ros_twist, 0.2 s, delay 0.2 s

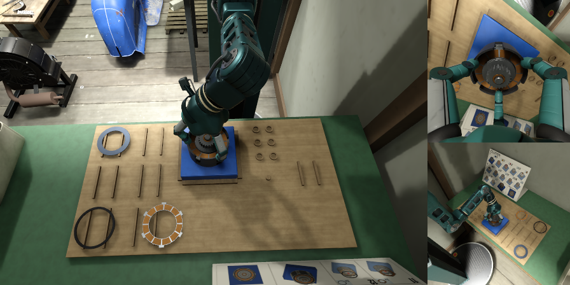R 378 3 932, -1 1 -100, -27 96 1, 87, tips 0 -49 152, 46 27 153, -46 27 152. Base. Camera 645 93 1450, -45 -12 -89, -24 97 -1

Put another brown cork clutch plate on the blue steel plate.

twist: {linear: {x: 0.000, y: 0.000, z: 0.000}, angular: {x: 0.00, y: 0.00, z: 0.00}}
gripper: {position: 0.103}
thumb: {thumb_x: 0.000, thumb_y: -0.015, thumb_z: 0.000}
index: {index_x: 0.005, index_y: 0.005, index_z: 0.000}
middle: {middle_x: -0.005, middle_y: 0.005, middle_z: 0.000}
cmd_vel: {linear: {x: 0.000, y: 0.000}, angular: {z: 0.00}}
